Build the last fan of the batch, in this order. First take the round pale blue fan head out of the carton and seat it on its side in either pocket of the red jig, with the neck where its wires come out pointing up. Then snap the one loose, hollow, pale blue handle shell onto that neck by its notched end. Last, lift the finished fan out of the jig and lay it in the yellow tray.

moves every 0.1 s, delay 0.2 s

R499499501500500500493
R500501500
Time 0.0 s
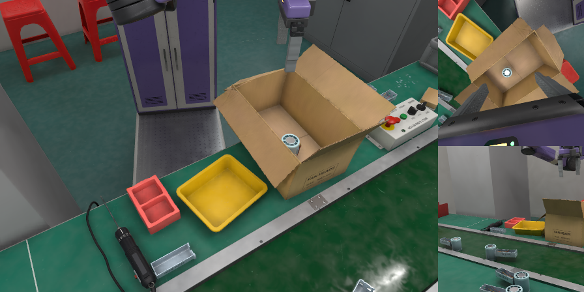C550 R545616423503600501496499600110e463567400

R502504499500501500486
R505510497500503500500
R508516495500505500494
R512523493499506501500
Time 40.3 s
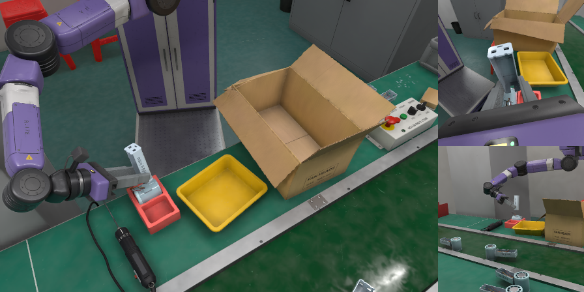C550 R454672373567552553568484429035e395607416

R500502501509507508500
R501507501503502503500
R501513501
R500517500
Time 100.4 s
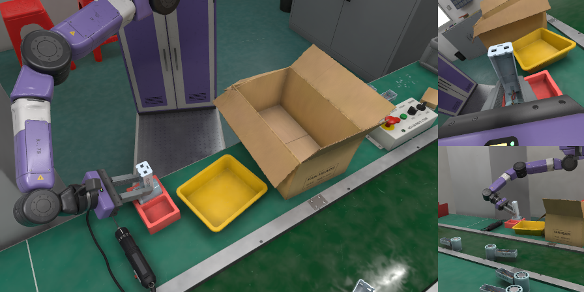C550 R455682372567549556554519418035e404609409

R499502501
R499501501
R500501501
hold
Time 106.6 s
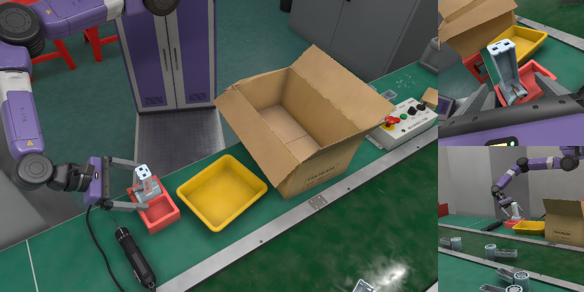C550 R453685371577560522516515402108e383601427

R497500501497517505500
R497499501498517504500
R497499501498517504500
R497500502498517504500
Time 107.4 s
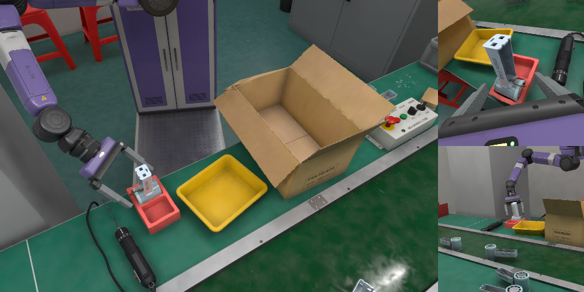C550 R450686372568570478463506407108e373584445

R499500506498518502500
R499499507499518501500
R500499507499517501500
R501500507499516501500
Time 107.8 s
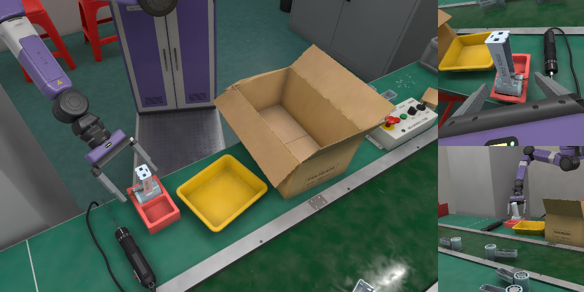C550 R449687374557571458439502421108e372578450

R501500506500514500500
R501500505500511500500
R502500504500507501500
R502500503500504500500
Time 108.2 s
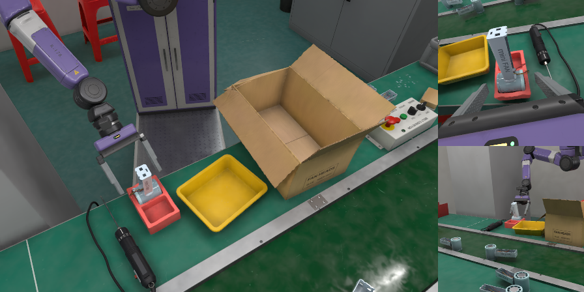C550 R449687377544571445422501438108e373577450

R500499501500502500500
hold
hold
hold
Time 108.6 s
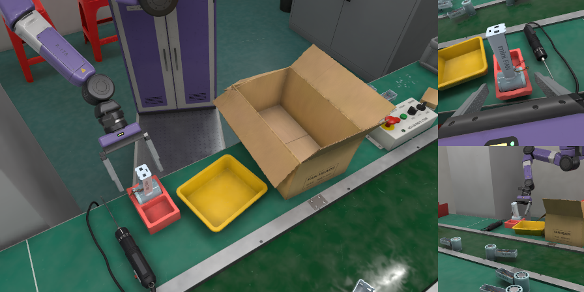C550 R450687378540571442417500444108e373577449

R502500499500500500494
R503502498
R504505496499500500494
R505506495499500500494
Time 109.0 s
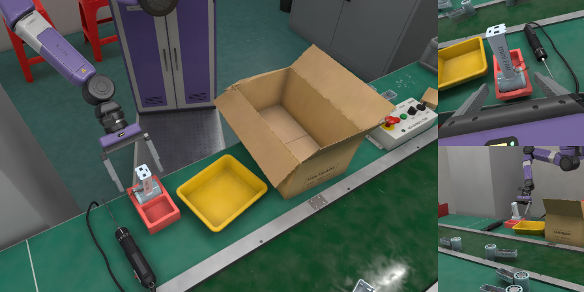C550 R450688378540571442417500444102e373577449

R504506495
R503505496500500500494
R503503497
R502501498500500500494
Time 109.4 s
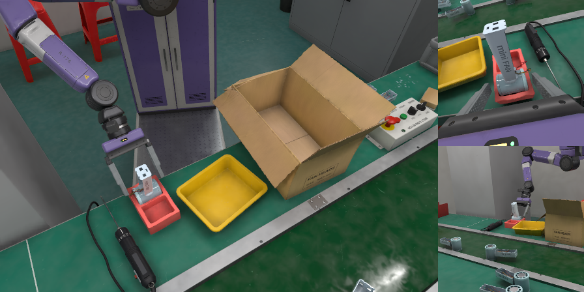C550 R452691375540570441417500444090e374581446

hold
R500499501500500500494
hold
R500499500500500500494
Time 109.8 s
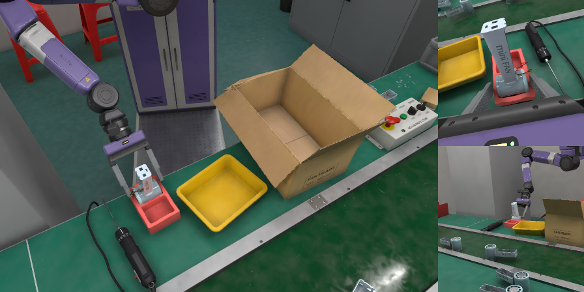C550 R452692375540570441417500444078e374582445

hold
hold
R500499501500501500494
hold
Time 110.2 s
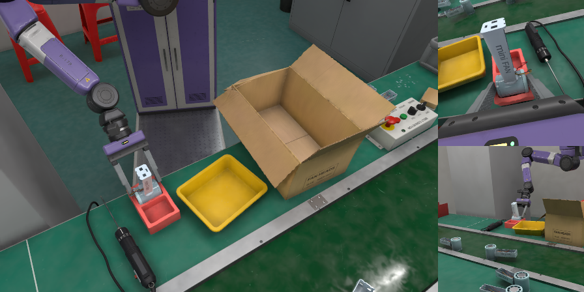C550 R452692374540570441417500444072e374582445

R501499501500500500494
hold
hold
R500499500
hold
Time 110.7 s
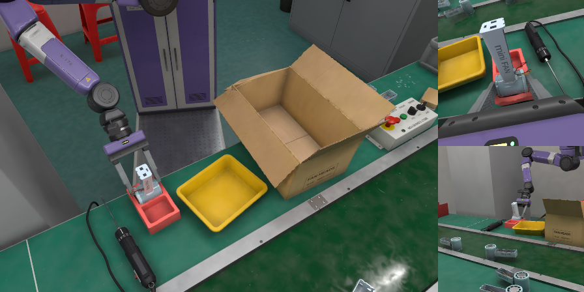C550 R452692375540570441417500445067e374582445

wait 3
Re498502502
Re494509507
Re491516512
Re490518514
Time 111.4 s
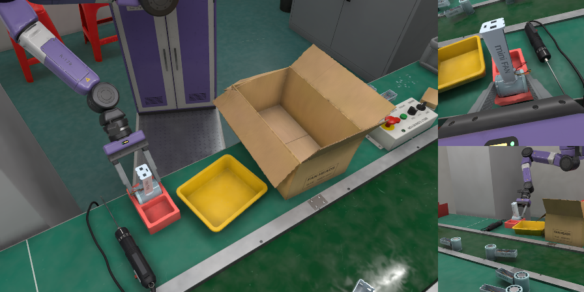C550 R452692375540570441417500444067e374583445

Re491517513
Re492517512
Re492518513
Re492518514
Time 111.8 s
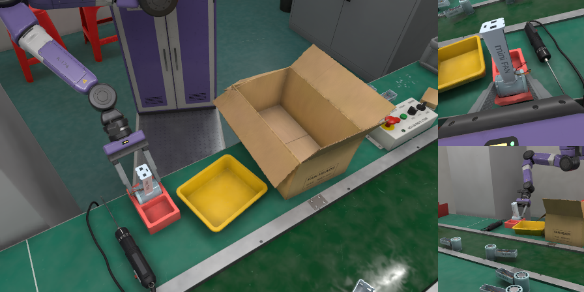C550 R452692375539571441417500445067e370589450

Re493520514
Re494522514
Re494523515
Re496524514
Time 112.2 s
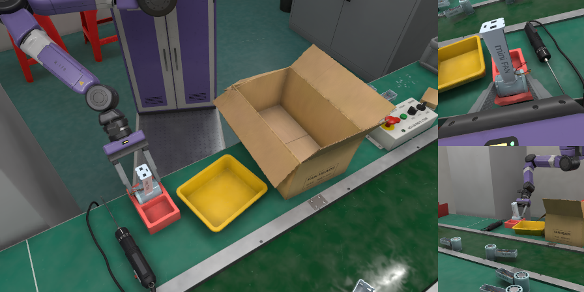C550 R452692375540570441417500444067e367597456

Re496526516
Re498529516
Re498529517
Re500531517
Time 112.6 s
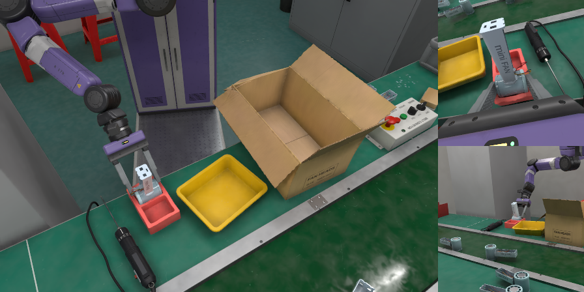C550 R452692375540571441417500444067e364608463

Re502533517
Re504536518
Re507538517
Re509539517
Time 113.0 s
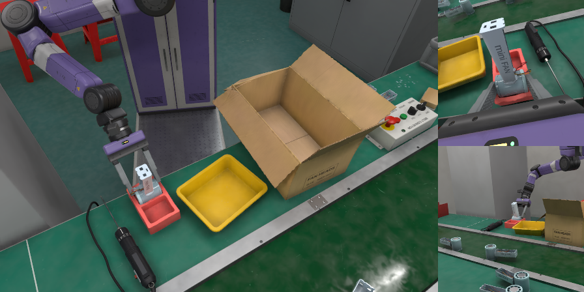C550 R452692375540571441417500444067e364621470

R500498500e509531513
R501497500e505515506
R501495500e501502501
R500493501e499496499
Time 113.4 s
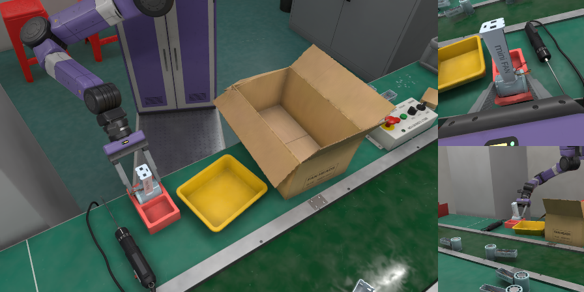C550 R452692375540571441417500444067e367637477

R500489501e498493498
R501485501e497490497
R501482501501500500500e497490496
R502481500502501500500e498490492
